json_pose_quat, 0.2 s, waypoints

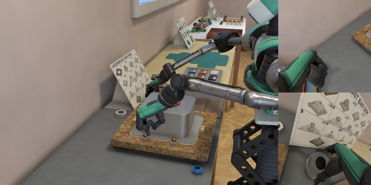R 608 -360 810, 1 0 -100, 86 -52 0, 96, tips 15 -11 123, 21 105 125, 4 105 125, -12 106 121, -28 104 103. L 421 415 1003, 1 0 -100, -100 -9 -1, 0, tips 22 -44 81, 17 -48 125, 6 -43 75, -10 -40 66, -22 -38 60. Base. Camera 167 1330 1513, 28 -89 -36, -95 -30 0
{"right": {"position": [0.608, -0.360, 0.810], "rotation": [0.001, 0.871, 0.491, 0.002], "gripper": 0.096, "thumb": [0.015, -0.011, 0.123], "index": [0.021, 0.105, 0.125], "middle": [0.004, 0.105, 0.125], "ring": [-0.012, 0.106, 0.121], "little": [-0.028, 0.104, 0.103]}, "left": {"position": [0.421, 0.415, 1.003], "rotation": [0.001, -0.738, 0.675, -0.003], "gripper": 0.000, "thumb": [0.022, -0.044, 0.081], "index": [0.017, -0.048, 0.125], "middle": [0.006, -0.043, 0.075], "ring": [-0.010, -0.040, 0.066], "little": [-0.022, -0.038, 0.060]}, "base": [0.000, 0.000, 0.000]}

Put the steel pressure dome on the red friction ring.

{"right": {"position": [0.609, -0.360, 0.794], "rotation": [0.002, 0.869, 0.495, -0.002], "ring": [-0.013, 0.106, 0.122], "little": [-0.028, 0.103, 0.103]}, "left": {"thumb": [0.021, -0.044, 0.081], "middle": [0.006, -0.043, 0.074], "little": [-0.023, -0.038, 0.060]}}
